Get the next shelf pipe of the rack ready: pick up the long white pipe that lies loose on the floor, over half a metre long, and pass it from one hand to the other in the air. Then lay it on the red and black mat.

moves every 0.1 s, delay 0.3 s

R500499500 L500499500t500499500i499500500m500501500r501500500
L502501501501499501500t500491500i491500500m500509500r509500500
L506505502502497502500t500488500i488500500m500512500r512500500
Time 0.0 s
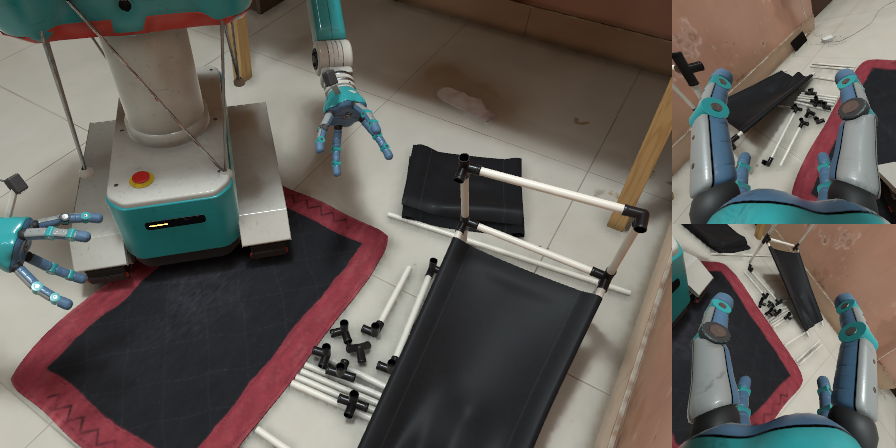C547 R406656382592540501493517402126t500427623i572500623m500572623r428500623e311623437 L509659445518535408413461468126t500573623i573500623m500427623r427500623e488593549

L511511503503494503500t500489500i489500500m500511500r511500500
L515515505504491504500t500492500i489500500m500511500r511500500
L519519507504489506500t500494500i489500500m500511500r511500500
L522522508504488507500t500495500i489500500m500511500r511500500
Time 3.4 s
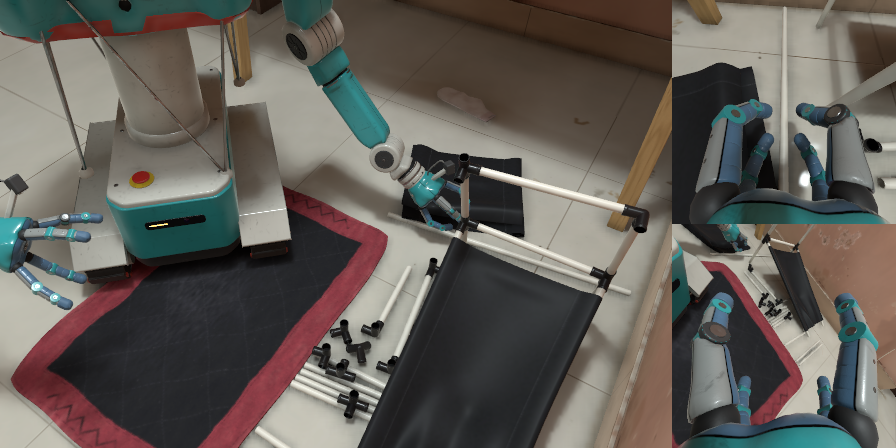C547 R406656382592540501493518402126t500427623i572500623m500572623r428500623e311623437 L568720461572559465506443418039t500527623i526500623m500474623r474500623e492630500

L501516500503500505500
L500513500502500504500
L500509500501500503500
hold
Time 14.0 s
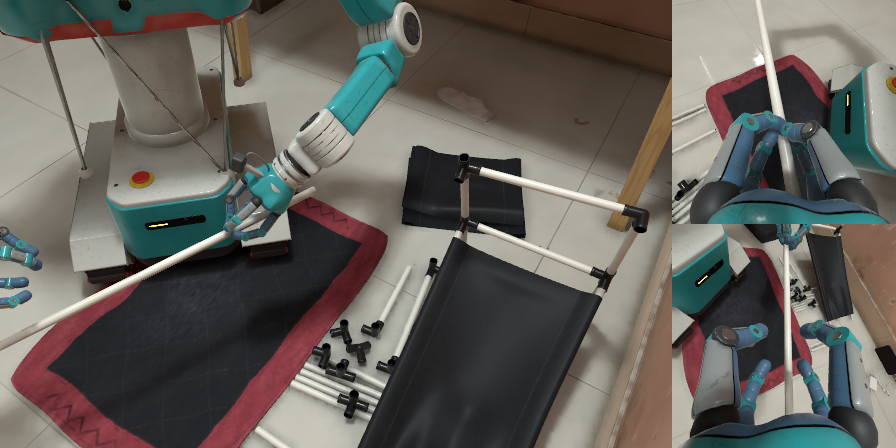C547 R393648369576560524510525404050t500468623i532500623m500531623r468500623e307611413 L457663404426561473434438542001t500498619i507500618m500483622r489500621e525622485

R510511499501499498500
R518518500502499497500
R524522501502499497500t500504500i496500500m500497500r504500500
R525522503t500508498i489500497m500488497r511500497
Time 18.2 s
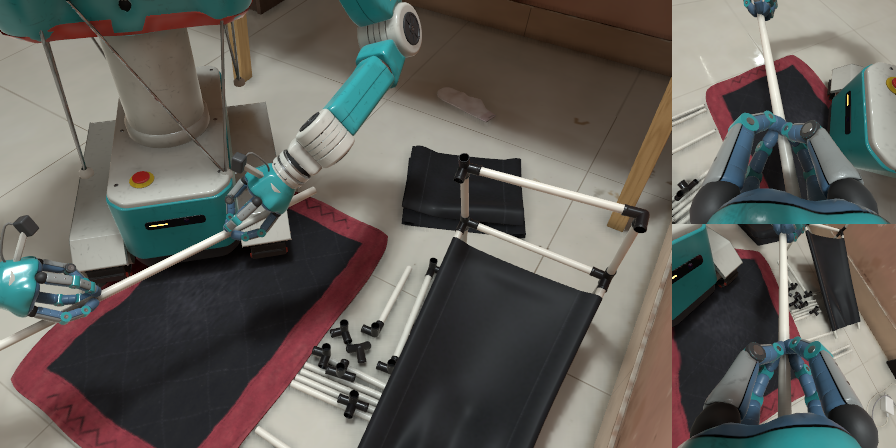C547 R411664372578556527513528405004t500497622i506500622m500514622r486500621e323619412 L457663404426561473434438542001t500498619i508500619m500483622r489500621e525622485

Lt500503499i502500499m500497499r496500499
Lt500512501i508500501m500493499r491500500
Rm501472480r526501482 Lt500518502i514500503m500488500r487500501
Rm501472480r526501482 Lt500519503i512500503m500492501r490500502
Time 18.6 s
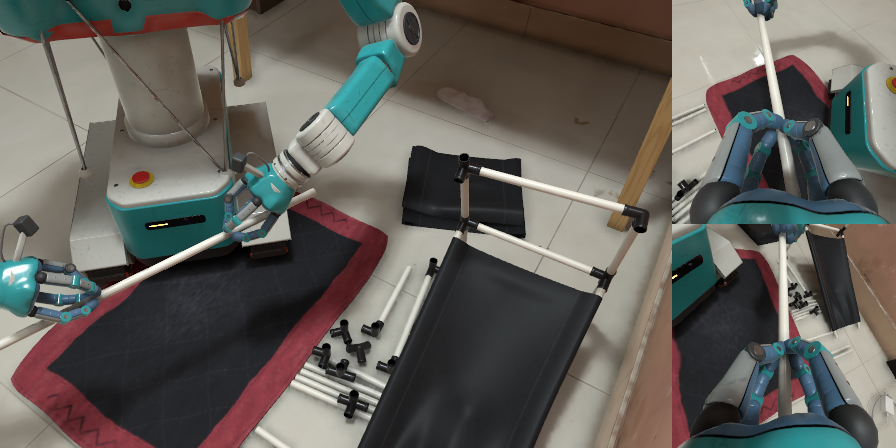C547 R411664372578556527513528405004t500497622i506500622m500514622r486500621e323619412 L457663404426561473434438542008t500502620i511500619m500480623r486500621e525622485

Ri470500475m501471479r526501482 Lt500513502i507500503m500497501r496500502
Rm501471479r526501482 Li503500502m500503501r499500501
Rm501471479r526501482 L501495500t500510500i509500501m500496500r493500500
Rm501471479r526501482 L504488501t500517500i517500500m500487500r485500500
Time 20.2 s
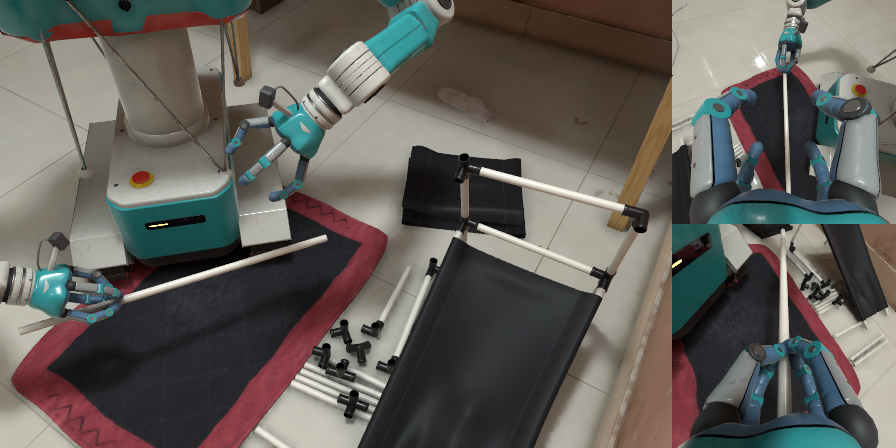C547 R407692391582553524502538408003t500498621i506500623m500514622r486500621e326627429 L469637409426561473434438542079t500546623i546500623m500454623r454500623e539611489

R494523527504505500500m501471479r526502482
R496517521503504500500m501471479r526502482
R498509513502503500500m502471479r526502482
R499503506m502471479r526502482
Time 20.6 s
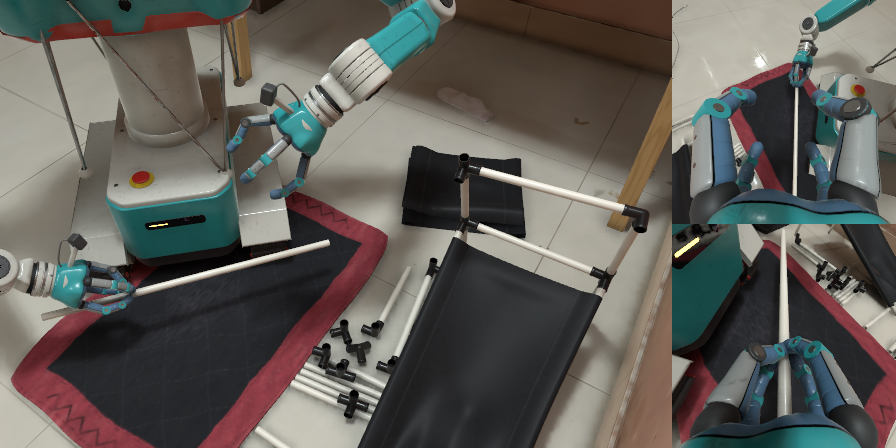C547 R405705404584551521494546411003t500498621i506500623m500514622r486500621e329630439 L469637409426561473434438542079t500546623i546500623m500454623r454500623e539611489

Rm502471479r526502482
Rm502471479r526502482
Rm502471479r526502482
R500502500500500501500m502471479r526502482
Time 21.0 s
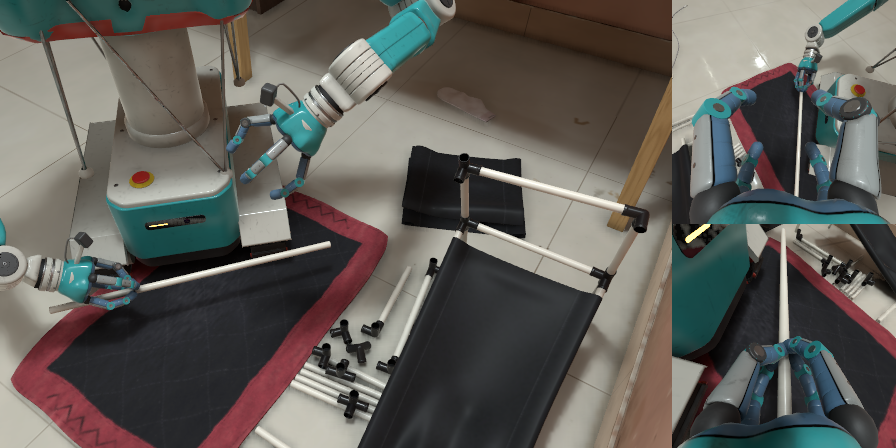C547 R404708408584550519492547412003t500498621i506500623m500514622r486500621e330631441 L469637409426561473434438542079t500546623i546500623m500454623r454500623e539611489

R500508500500501502500m502471479r526502482
R501518500499501504500m502471479r526502482
R501529500497502507500m502471479r526502482
R501532500496503509500m502471479r526502482
R501527501497502509500m502471479r526502482
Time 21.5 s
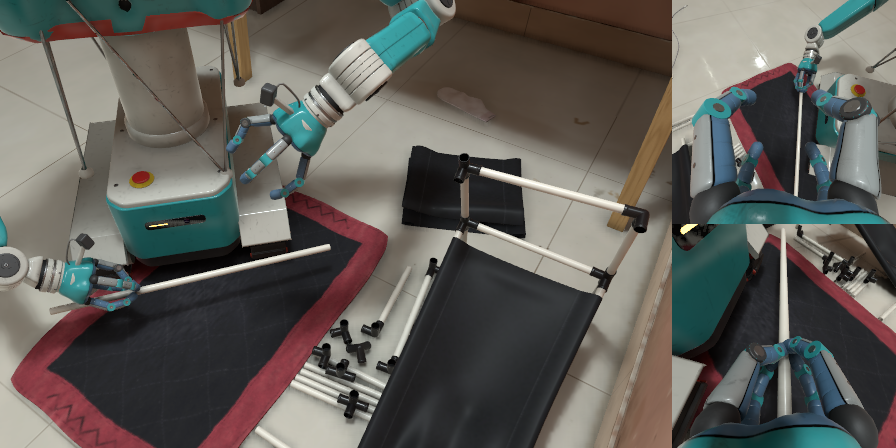C547 R404711408583552519490547412003t500499621i506500623m500514622r486500621e333631440 L469637409426561473434438542079t500546623i546500623m500454623r454500623e539611489

R501520500497501508500m502471479r526502482
R501514500497501507500m502471478r526502482
R500511500498502506500m502471478r525502482
R501508500498501505500m502470478r526502482
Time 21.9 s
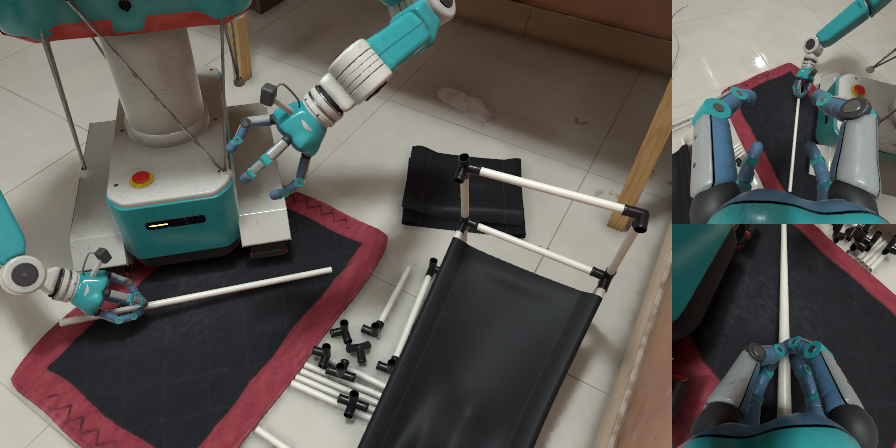C547 R405724408577563514482542411003t500498621i506500623m500515622r486500621e342632436 L469637409426561473434438542079t500546623i546500623m500454623r454500623e539611489

R501505500498501504500t500520484i469500473m502470477r526502481
R500503500499501503500m502469476r527502481
R500502501t500521484i468500472m502468476r527502480
R500500500500500501500t500521483i468500471m502468474r528503479
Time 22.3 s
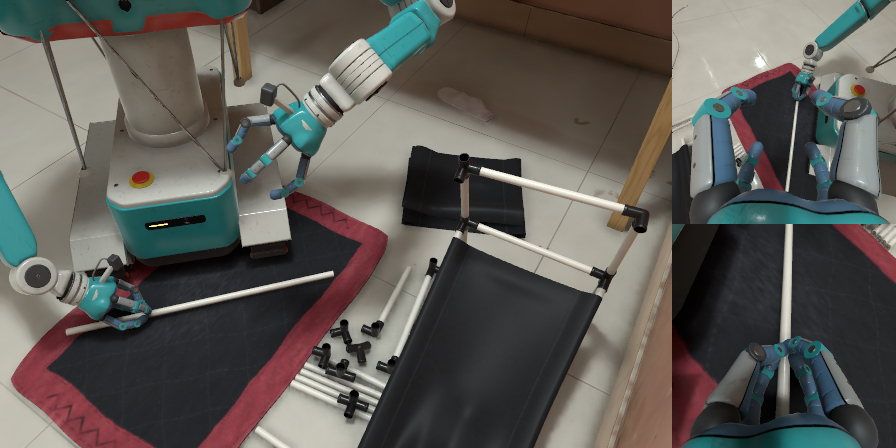C547 R405729408572569511478537410003t500499621i506500623m500515622r487500621e344632436 L469637409426561473434438542079t500546623i546500623m500454623r454500623e539611489

Rt500522482i467500470m502467473r529503478
R500499500i467500469m502466473r529503478
Rt500522481i466500468m502466472r530503477
Rt500523481i466500467m502465471r530503476
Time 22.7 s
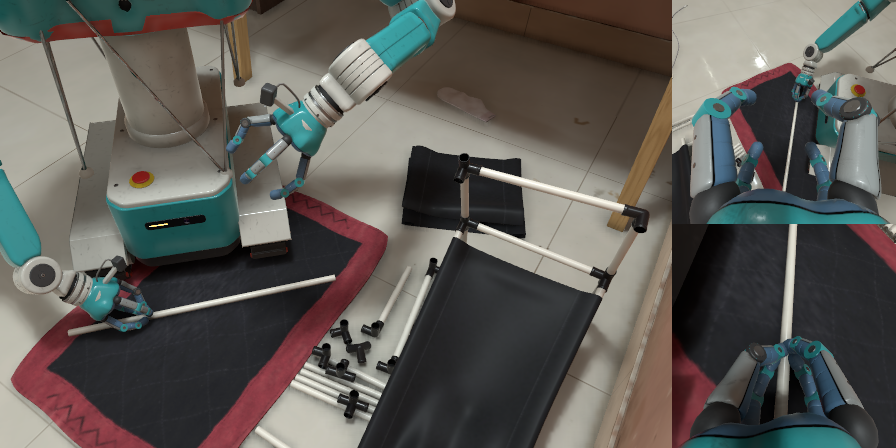C547 R405730408570570510476537410003t500499621i506500622m500515622r487500621e345632436 L469637409426561473434438542079t500546623i546500623m500454623r454500623e539611489

Rt500513492i480500486m502480488r517502490
R500498500t500500501i499500500m500499500r501500500
Rt500498500i501500500m500501500r498500500
R500498500t500497500i502500500m500503500r497500500
R500498500t500497498i502500498m500503499r497500499
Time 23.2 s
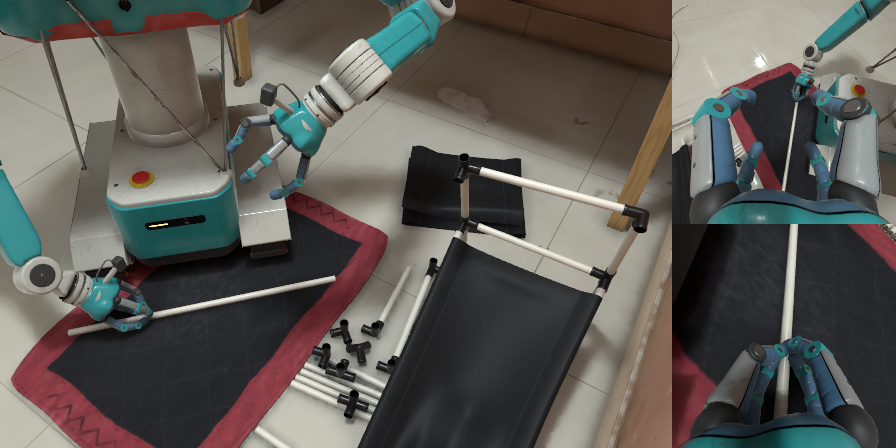C547 R405730408570570510476537410003t500498622i508500623m500515622r486500622e345632436 L469637409426561473434438542079t500546623i546500623m500454623r454500623e539611489

R500497500t500489500i508500499m500507500r492500500
Rt500480501i516500500m500518500r481500501
R500497500m500515501r484500501
R500496500t500488501m500508501r490500501
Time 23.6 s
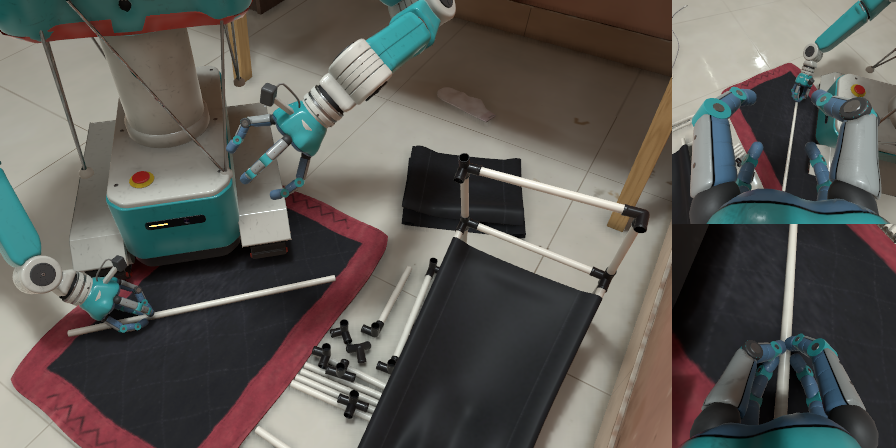C547 R405730408570570510476537410014t500493621i511500622m500520622r482500622e344632436 L469637409426561473434438542079t500546623i546500623m500454623r454500623e539611489

R498497501500500501500m500499500r495500501
R499497501m500494500r498500502
R500497501t500499500i501500500
R500494500r500500501e491500500
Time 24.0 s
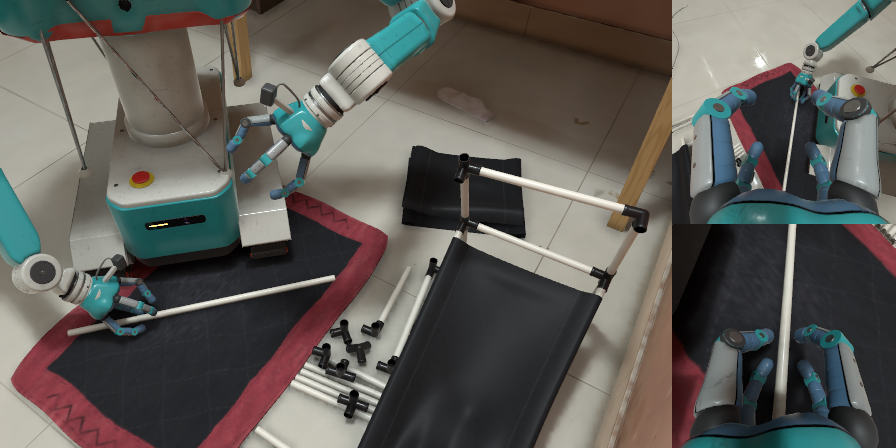C547 R405729408570571510476536410044t500475623i525500623m500532623r472500622e343632437 L469637409426561473434438542079t500546623i546500623m500454623r454500623e539611489

R499490500r501500501
R497483499r502500500
R495475499
R493467499t500491500i509500500m500508500r494500499
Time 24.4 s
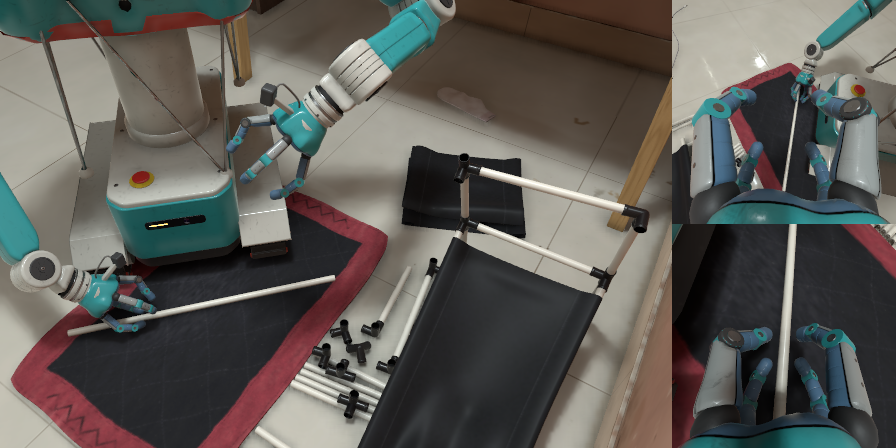C547 R405727408570571510476536410040t500474623i526500623m500527623r471500624e339632438 L469637409426561473434438542079t500546623i546500623m500454623r454500623e539611489

R491458499t500483500i517500500m500517500r485500499
R489454499t500481500i519500500m500519500r482500500
R488456499r486500500
R490464498
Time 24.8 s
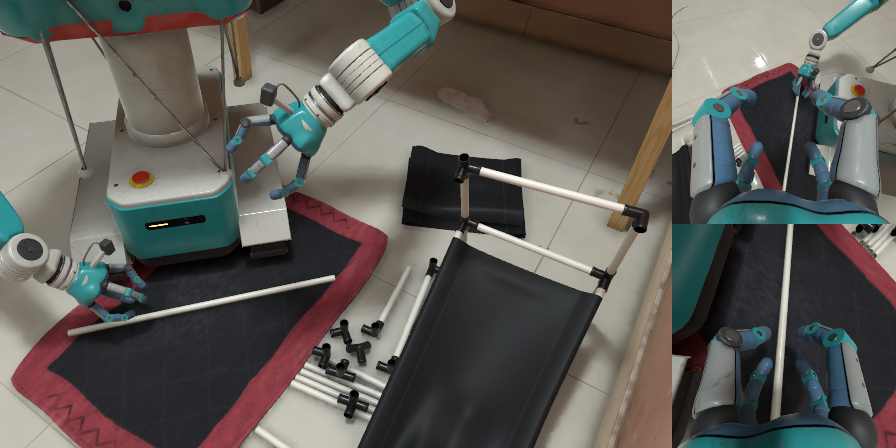C547 R402713407570571510476536410053t500466623i533500624m500533623r467500623e324630442 L469637409426561473434438542079t500546623i546500623m500454623r454500623e539611489

R492473499
R494483499
R498492499
hold
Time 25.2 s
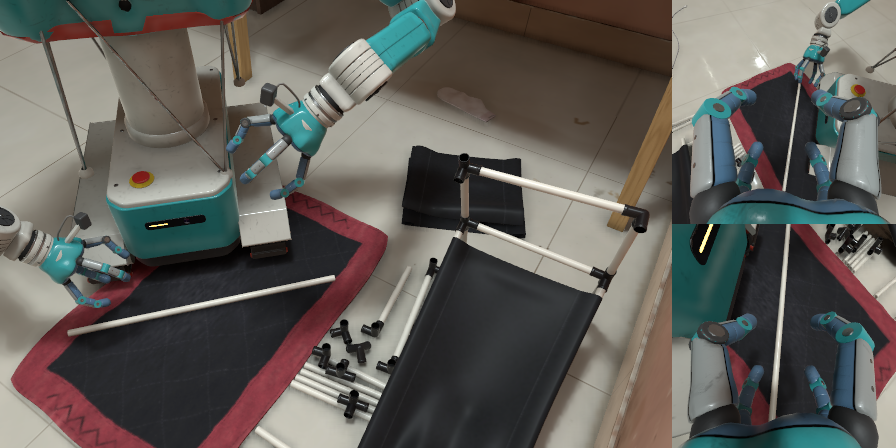C547 R397698407570571510476536410079t500453623i546500623m500546623r454500623e312625445 L469637409426561473434438542079t500546623i546500623m500454623r454500623e539611489

hold
hold
hold
hold
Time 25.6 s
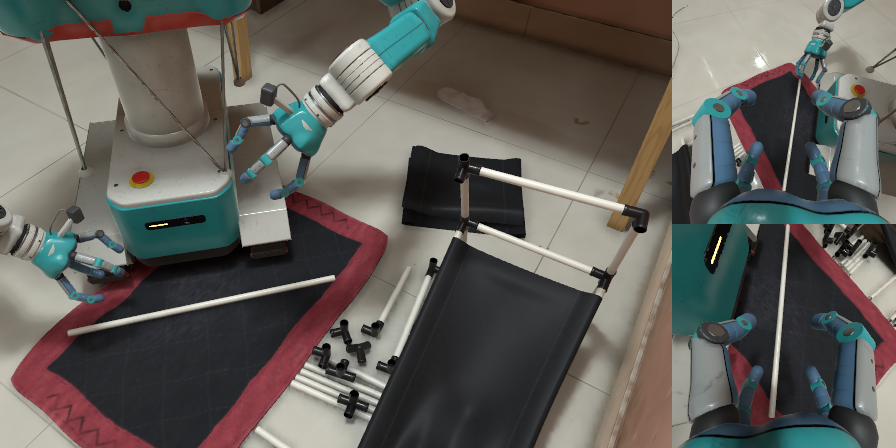C547 R396696407570571510476536410080t500453623i546500623m500546623r454500623e311625445 L469637409426561473434438542079t500546623i546500623m500454623r454500623e539611489

hold
hold
hold
hold
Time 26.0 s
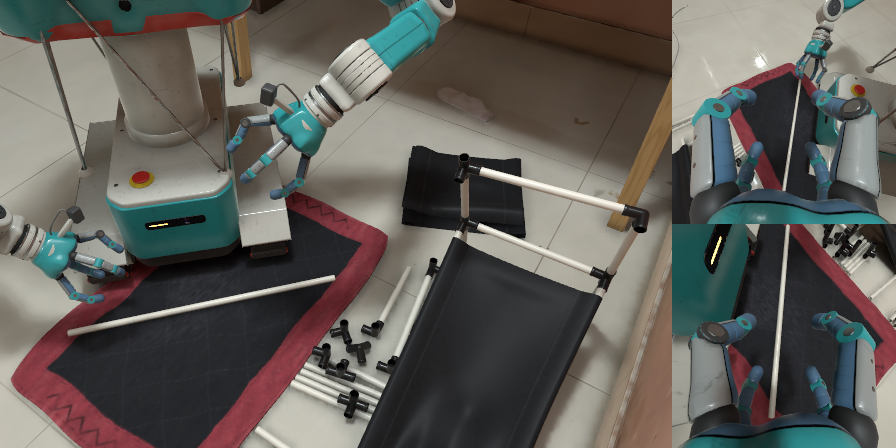C547 R397696407570571510476536410080t500453623i546500623m500546623r454500623e311625445 L469637409426561473434438542079t500546623i546500623m500454623r454500623e539611489

hold
hold
hold
hold
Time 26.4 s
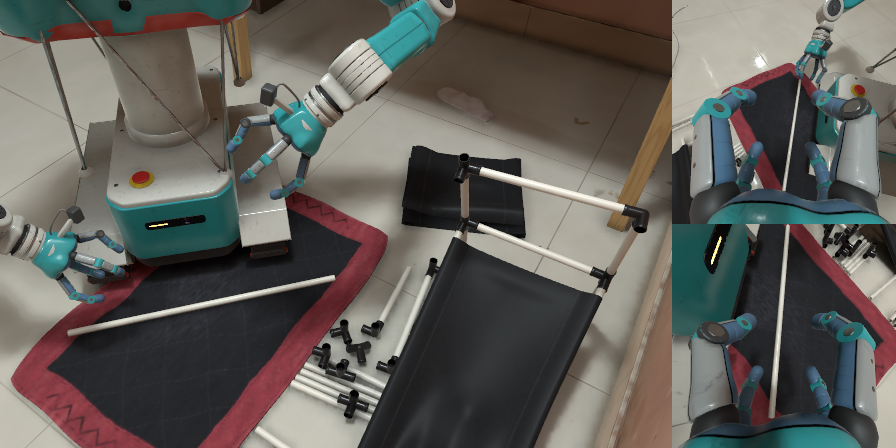C547 R397696407570571510476536410080t500453623i546500623m500546623r454500623e311625445 L469637409426561473434438542079t500546623i546500623m500454623r454500623e539611489

done
